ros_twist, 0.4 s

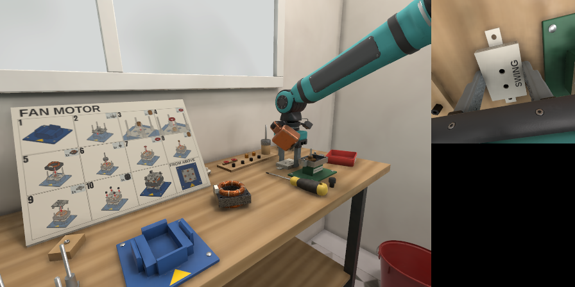R 613 56 15, 0 0 -100, -98 -18 0, 53. Camera 72 581 262, 90 -38 -22, -40 -91 -5

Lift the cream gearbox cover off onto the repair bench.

twist: {linear: {x: 0.000, y: 0.001, z: -0.001}, angular: {x: 0.00, y: 0.00, z: 0.00}}
gripper: {position: 0.068}
